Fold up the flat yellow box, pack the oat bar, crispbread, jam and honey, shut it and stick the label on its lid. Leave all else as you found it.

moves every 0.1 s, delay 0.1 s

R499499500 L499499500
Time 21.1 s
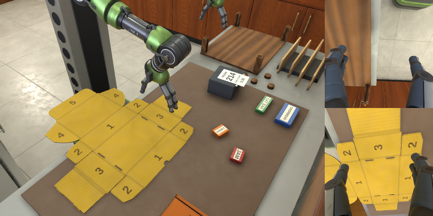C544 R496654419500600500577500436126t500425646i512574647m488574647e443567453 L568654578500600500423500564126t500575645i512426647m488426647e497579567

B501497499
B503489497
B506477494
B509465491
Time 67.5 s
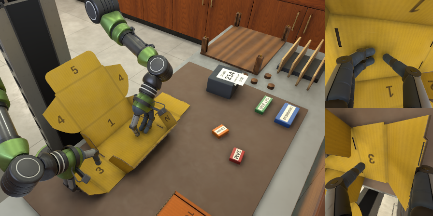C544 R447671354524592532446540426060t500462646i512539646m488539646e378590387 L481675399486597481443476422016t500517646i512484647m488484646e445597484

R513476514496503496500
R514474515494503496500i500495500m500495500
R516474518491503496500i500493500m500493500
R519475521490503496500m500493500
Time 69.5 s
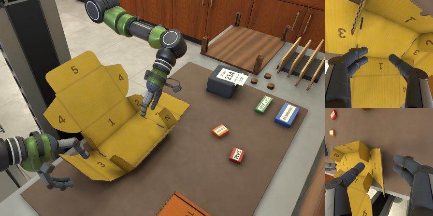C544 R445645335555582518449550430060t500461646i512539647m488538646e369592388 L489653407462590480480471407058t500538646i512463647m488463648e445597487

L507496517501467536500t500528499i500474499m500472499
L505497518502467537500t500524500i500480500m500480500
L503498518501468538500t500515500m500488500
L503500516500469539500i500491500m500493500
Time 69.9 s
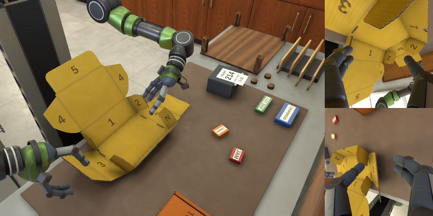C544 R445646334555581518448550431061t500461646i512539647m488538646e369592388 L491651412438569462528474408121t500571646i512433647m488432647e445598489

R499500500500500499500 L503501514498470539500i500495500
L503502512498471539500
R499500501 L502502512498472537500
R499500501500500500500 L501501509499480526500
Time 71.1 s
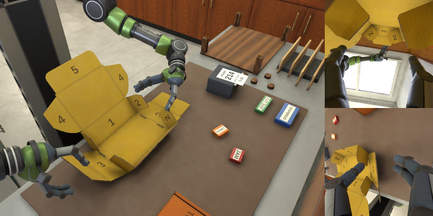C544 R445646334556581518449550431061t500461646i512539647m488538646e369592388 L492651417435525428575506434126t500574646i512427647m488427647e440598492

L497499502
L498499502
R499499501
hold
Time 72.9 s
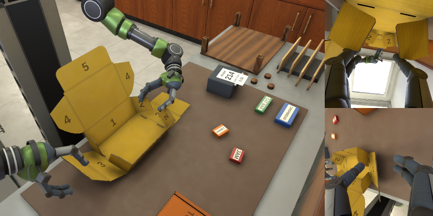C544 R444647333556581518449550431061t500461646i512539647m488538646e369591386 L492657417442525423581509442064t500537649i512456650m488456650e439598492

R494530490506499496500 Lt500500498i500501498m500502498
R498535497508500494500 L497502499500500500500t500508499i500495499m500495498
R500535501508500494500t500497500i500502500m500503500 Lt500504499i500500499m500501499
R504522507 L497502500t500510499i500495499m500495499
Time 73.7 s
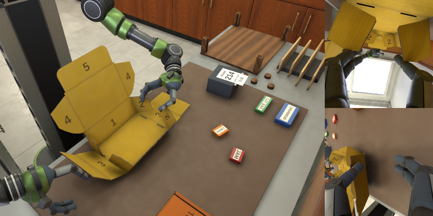C544 R445659333561575526453561436065t500459646i512540647m488540646e372587378 L492657417442526423581509442075t500547645i512455647m488455647e439598492

R514488521499500501500t500496500 Lt500501500i500500499m500502500
R515490521499500501500 L498504499500500500500t500493500i500506500m500504500
R515491521498500501500t500495499i500503500m500503500 L497504499t500484500i500513501m500510500
R515492522m500503500 L497504499t500476498i500519500m500516499
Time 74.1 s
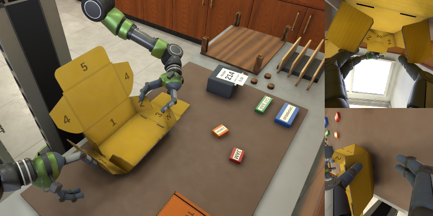C544 R449656340560576525452559435071t500455646i512544647m488543646e371591386 L492657417442526423581509442074t500546645i512454646m488456647e439598492

R515494522498500501500t500496500 L497504499t500473495i500523498m500521497
R515496523498500501500t500497500 L497504499
R515497522498500501500 L497504500499500500500t500493499i500506499m500507499
R510499517 L498503500t500504502i500497501m500499501
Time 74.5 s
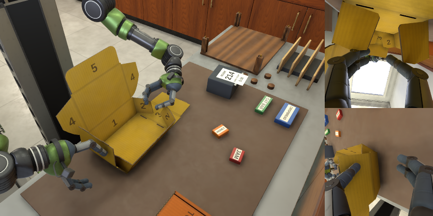C544 R455654347559578523452557433078t500451645i512546647m488545646e371593393 L492658416441526423581510442024t500519641i512478644m488476644e440598492

L498503500500500501500t500509504i500493502m500495502
Rt500500501 Lt500514504i500488503m500491502
R500500501 L497504499t500509502i500492502m500495501
Rt500501500 Lt500509502i500491502m500496501
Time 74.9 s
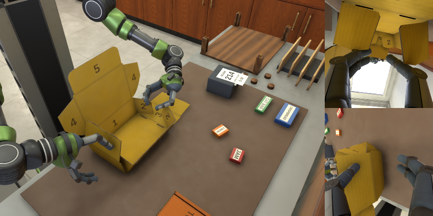C544 R457654350558578523451556433078t500451645i512546647m488546646e371593394 L492658416441525423581511442039t500528645i512474646m488471646e440598492

L496505500t500503501i500495501m500501500
Rt500502500 L496505500i500497501m500500501
L496506500t500494499i500502500m500504500
Lt500486496i500509498m500509498
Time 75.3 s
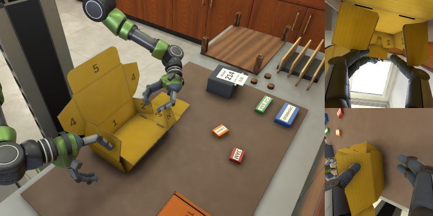C544 R457654350559578523452556433076t500452645i512546647m488546646e371593394 L493658416441526423581511442044t500532646i512473646m488470647e440598491

L495507499t500477493i500515496m500517496
L495507499500500501500t500476491i500516495m500519494
L496506499500500502500t500483494i500512497m500516496
L497505500501501502500t500492499i500505500m500509498
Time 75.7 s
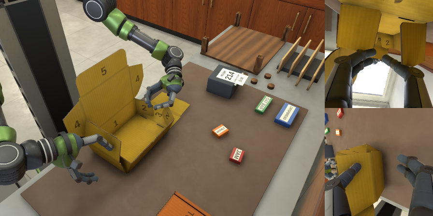C544 R457654350559578523451556433076t500453646i512546647m488546646e371593394 L492660416441526423581511442001t500507638i512492641m488487642e441598491

L498504500501501502500t500502503i500499502m500502501
L498504500501501502500t500507505i500495503m500498503
L498505499501500502500t500508505i500494503m500496503
L498506499501500502500t500509504i500494503m500496502
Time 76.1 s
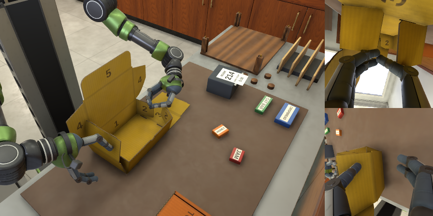C544 R457654350559578523451556433075t500453646i512546647m488546646e371593394 L492660416441526424580513442000t500505639i512493642m488490643e441598491

Rt500499499 L498508498501501503500t500510506i500493504m500496503
L497509498501501503500t500507504i500496503m500499501
L497510498502501504500t500501501i500500501m500504499
Rt500498500 L497511497t500492497i500507498m500512496
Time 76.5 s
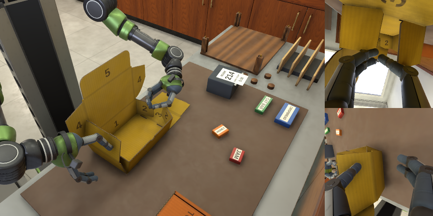C544 R456654350559578523452556433075t500453645i512546647m488546646e371593394 L493660416441526423581514443001t500507642i512491645m488487646e441598491

Lt500492496i500508497m500512496
L496510497501502503500t500497499i500506498m500508498
R501500500 Lt500503502i500502500m500504500
Lt500505503i500500501m500501500
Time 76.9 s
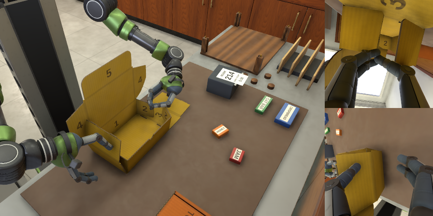C544 R456654350559578523452556433076t500452645i512546647m488546646e371593394 L493661416441526423581516443000t500500640i512495644m488493645e442598491

Lt500507504i500498501m500500501
Lt500508504i500497501m500499501
Rt500499501 Lt500509504i500496501m500498501
Lm500498500
Lt500509503m500498500
R502502498 L496510497t500510504i500495502
R503502497
Lm500499501
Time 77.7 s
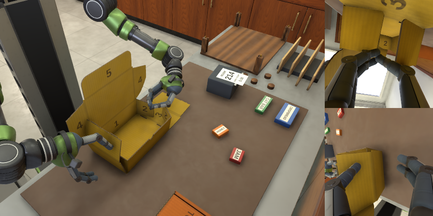C544 R457654350559578523452556433076t500452646i512546647m488546646e371593393 L493661416442527423581516444000t500502641i512494645m488490646e442598491

R502501498
Rt500500499
hold
Lt500510504
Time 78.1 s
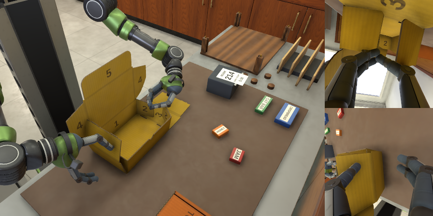C544 R457654350559578523452556433076t500452646i512546647m488546646e371593393 L493661416442527423581515444000t500502642i512494645m488489647e442598491

hold
R504501503499500501500t500499500i500501500m500501500
R512503514496500503500
R519507523495500504500
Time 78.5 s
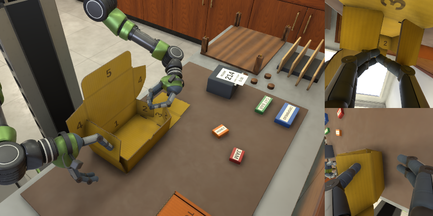C544 R457654350558578522451556433076t500453645i512546647m488546646e371593394 L493661416442527423581515444000t500502642i512494645m488489647e442598491

R521515526
R518519522499500500500t500502500i500499500m500498500
R513518516t500506500i500496500m500495500
R510513511t500512500i500492500m500491500
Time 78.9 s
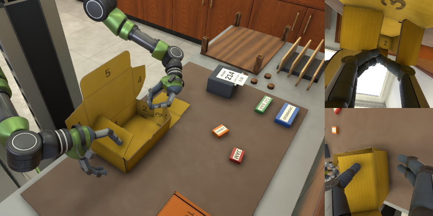C544 R463658358557580519450552431076t500452645i512546647m488545646e372594398 L493661416441527423581516444000t500503642i512494645m488489647e442598491

R507507508499501500500t500520498i500485499m500485499 Li500495501
R507503507t500518498i500486499m500487499
R507501508498501501500t500498500i500501500m500502500
R508500509496500502500t500494502i500504501m500505501
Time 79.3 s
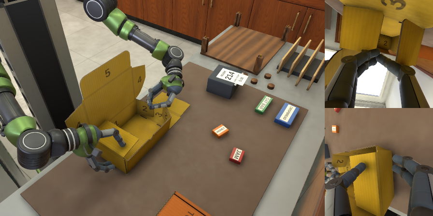C544 R466660362557580519450552431047t500468644i512532646m488532646e372595399 L493661416441527423581516444000t500503642i512493645m488489647e442598491

R510499512494500504500t500491502
R511499512493500505500t500495501
R508499509495500504500
hold
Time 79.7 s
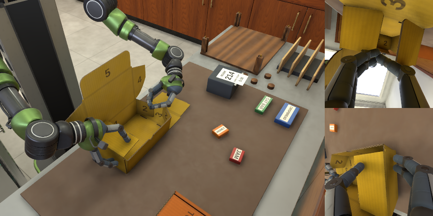C544 R468659366554583513448545428062t500459646i512538647m488538647e371595403 L493661416441527423581516444000t500503642i512493645m488489647e442598491

Rt500498500
Rt500504499i500497499m500496499
Rt500507499i500495499m500494499
hold
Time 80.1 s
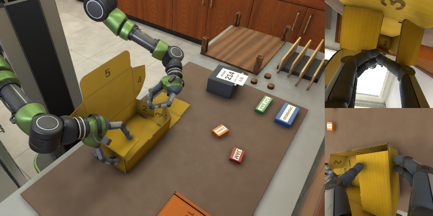C544 R469659366553584512448544427062t500459645i512536646m488539647e371595403 L493661416441527423581516444000t500503642i512493645m488489647e442598491

Ri500496500m500494500
Rt500505500i500496500m500493500
R501502499i500496500m500493500
R502506500495500504500t500504500
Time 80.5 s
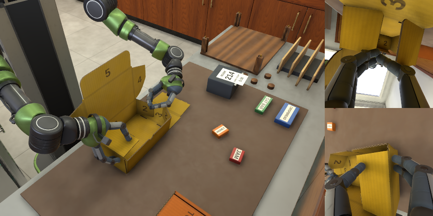C544 R469659366553584512448544427055t500464645i512534646m488537647e371595403 L493661416441527423581516444000t500503642i512493645m488489647e442598491

R503510501489501508500
R504513502484501510500
R503515502483501510500
R502515501485501507500
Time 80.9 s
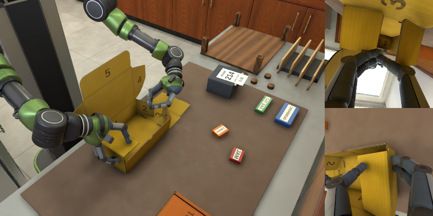C544 R469662366547589501444531423050t500466645i512532646m488535647e370596406 L493661416441527423581516444000t500503642i512493645m488489647e442598491

R501513499489501504500t500504500i500495500m500493500
R500511498492501501500
R499510497494501499500i500494499m500494499
R499510497495501497500t500505499i500494499m500494499
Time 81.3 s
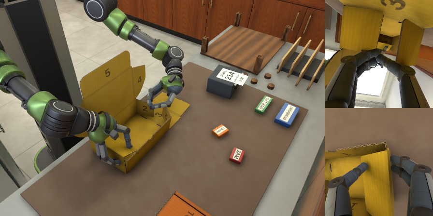C544 R469665366543590489442518420045t500469645i512530646m488531647e369596408 L493661416441527423581516443000t500503642i512493645m488489647e442598491

R498509497496501496500t500506499i500494499m500494499
R499508497496501495500t500507499m500494500
R499507496497501494500t500507499i500494499m500493499
R499507495497501494500t500507498i500494499m500493499
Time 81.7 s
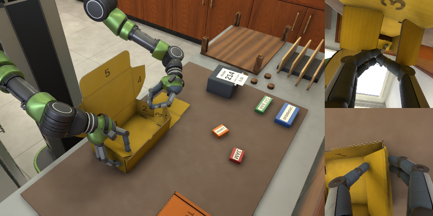C544 R469667365547587484442517420037t500473644i512526646m488527646e367597409 L493661416441527423581516443000t500503642i512493645m488489647e442598491

R499507495498502493500t500508498i500493499m500492498
R499507495498502493500t500508498i500493499m500492499
R499507495498502492500t500509498i500494499m500493499
R500507495498501492500t500510498i500494499m500492499
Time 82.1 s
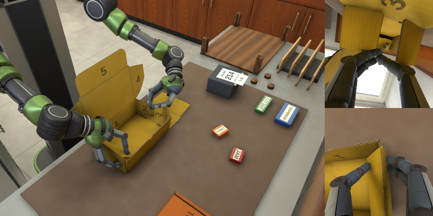C544 R468668364553583481442519421029t500475644i512520645m488523645e365597410 L493661416441526423581516443000t500503642i512493645m488489647e442598491

R500507495498502491500t500511497
R500507495498502491500t500512497i500494499m500492499
R500508495498503490500t500513496i500494499m500492498
R501508495498503490500t500515496i500494499m500491498
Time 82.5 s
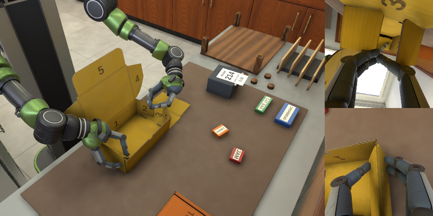C544 R468669363561576478443523421026t500476644i512518644m488521645e363597412 L493661416441526423581516443000t500503642i512493645m488489647e442598491

R501509494499503489500t500515495m500491498
R501509494499503489500t500516495i500495499m500491498
R501509493499503489500t500517495i500495499m500490498
R501508493499503492500
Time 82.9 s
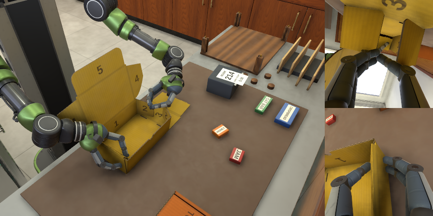C544 R468670363569568475445528422024t500477644i512515644m488520645e362598412 L493661416441526424581516443000t500504643i512494644m488489647e442598491

Rt500518494i500495499m500489498
R501506493501502497500t500519493m500489497
R501504492502502497500t500520492i500495498
R500502491503502495500
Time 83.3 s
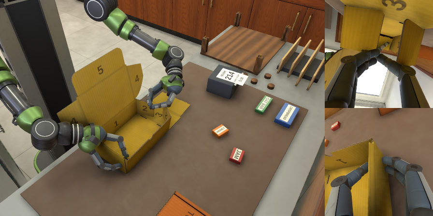C544 R467671363573563474445531422023t500476644i512514644m488519645e362598412 L493661416441526424581516443000t500504643i512494644m488489647e442598491

R499500491503502494500t500522491i500495498m500488497
R500500491503502495500 L495510496
hold
hold
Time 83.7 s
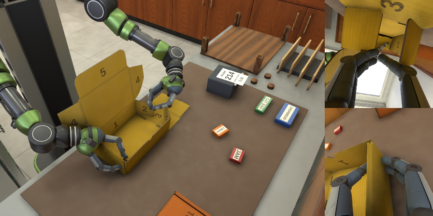C544 R467670361576560475446536424022t500477644i512513644m488519644e362598411 L493661416441527424581516443000t500507644i512492645m488489647e442598491

R501500496
hold
hold
R502502497498500503500
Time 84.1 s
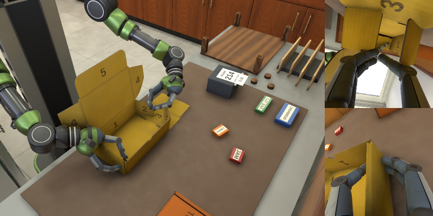C544 R467670361576560475446536424022t500477644i512513644m488519645e362598411 L493661416441526424581516443000t500508644i512492645m488489647e442598491

R503504498494500506500
R504506499491500509500
R504507500491500510500
R503507499494500508500
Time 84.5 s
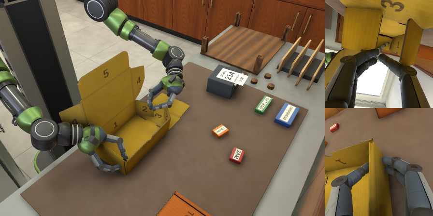C544 R467671361571564470444525421020t500479642i512514644m488518644e361598413 L493661416441526424581516443000t500508644i512493645m488489647e443598491

R502507499497500504500t500519493i500493498m500487496
R500505497502500498500
R499504495507500494500
R498502493510501491500
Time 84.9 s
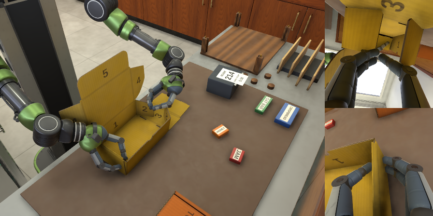C544 R467671361570564469443525421019t500480642i512514644m488518644e361598413 L493661416441526424581516443000t500508644i512493645m488489647e443598491

R498500493510501490500
R498500493507501492500
hold
Ri500496499
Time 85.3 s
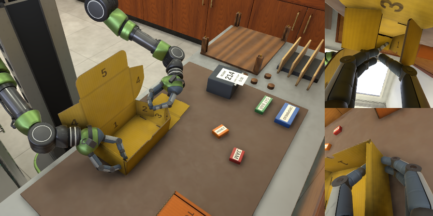C544 R467671361576560475446536424020t500478644i512512644m488518644e362598411 L493661416441526424581516443000t500508644i512491645m488489647e442598491

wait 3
R500500495502501499500
R500500495504501496500
R501500496507502493500
R501500496509502490500
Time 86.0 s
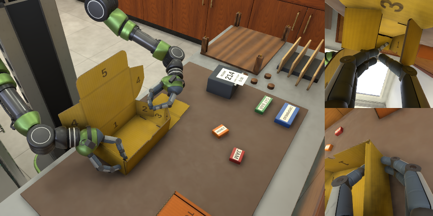C544 R467670361577559476447540425020t500478644i512512644m488518644e363597411 L493661416441526424581516443000t500508644i512492645m488489647e442598491

R502500497510503489500
R502501498511502488500
R502501499511502488500t500521491i500498499m500485496
R503502500511502488500
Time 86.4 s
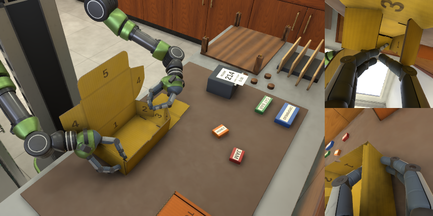C544 R467670361583552480450553431022t500478644i512512644m488522645e365597408 L493661416441526424581516443000t500508644i512492645m488489647e442598491

R503503500511502489500
R503508500509501491500
R503512500
R503512501t500520492i500499500m500479495
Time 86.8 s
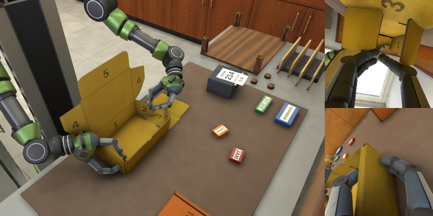C544 R467671361587546482454561436024t500478644i512511643m488525645e368596404 L493661416441526424581516443000t500508644i512493645m488489647e443598491

Ri500493497
hold
hold
R504509502
hold
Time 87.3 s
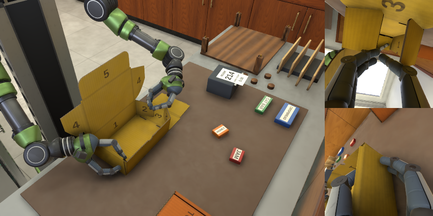C544 R467671361588545482455562436024t500477644i512511643m488525645e370595403 L493661416441526424580516443000t500508644i512494644m488489647e443598491

R504509502
hold
R504510502
R504512502
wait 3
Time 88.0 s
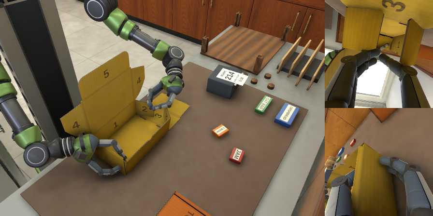C544 R467671360588545482455562436024t500476644i512510642m488525645e370595402 L493661416441526424580516443000t500509645i512494644m488489647e443598491

hold
R504513503
R504514503
hold
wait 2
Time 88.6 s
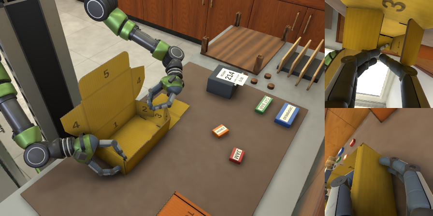C544 R467671360587545482455562436024t500476644i512509642m488524645e370595402 L493661416441526424580516443000t500509645i512494644m488489647e443598490

R504515503
hold
R504516503
R504515504
hold
